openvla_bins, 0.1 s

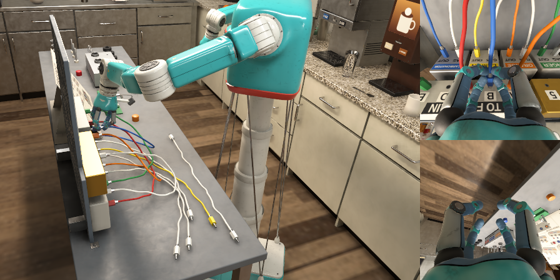R -27 -376 1826, -25 74 62, -96 -12 -25, 38, tips 0 -25 123, 26 0 123, 0 26 123, -26 0 123. L -385 -49 1364, -28 87 41, 90 39 -21, 13, tips 0 12 122, 11 0 121, 0 -15 123, -16 0 123. Base. Camera 881, 6 -85 -52

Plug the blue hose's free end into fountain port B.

128 128 128 128 128 128 76 128 128 128 128 128 128 128 128 128 128 128 128 127 128 127 128 128 128 0 128 127 127 127 128 127 128 129 127 129 128 127 128 128 128
